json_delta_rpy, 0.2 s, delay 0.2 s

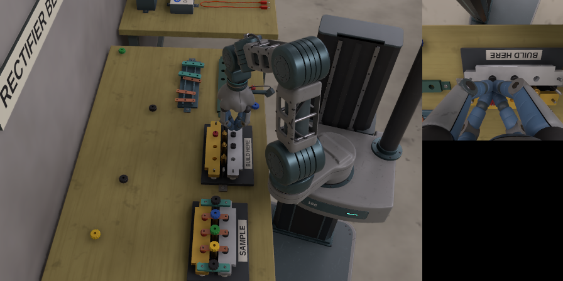R -12 -296 93, 0 0 -100, 87 -50 0, 1, tips 0 -10 160, 10 0 159, 0 10 159, -11 0 159. Base. Camera 960 -83 1122, -64 -19 -75, -30 96 1

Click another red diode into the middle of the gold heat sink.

{"arm": {"grip": 0.00, "thumb": {"thumb_x": 0.0, "thumb_y": -1.3, "thumb_z": 0.0}, "index": {"index_x": 1.1, "index_y": 0.0, "index_z": -0.1}, "ring": {"ring_x": -1.0, "ring_y": 0.0, "ring_z": 0.3}}}
